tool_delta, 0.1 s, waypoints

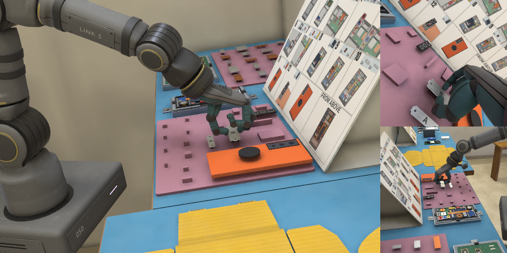R 35 332 712, 1 100 0, 100 -1 6, 7, tips 15 25 90, 15 52 91, 6 36 59. Base. Camera 352, -6 39 92, 99 14 0

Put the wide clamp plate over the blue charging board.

R507497486500500499499t500501500i501499500m500500501 B500501500
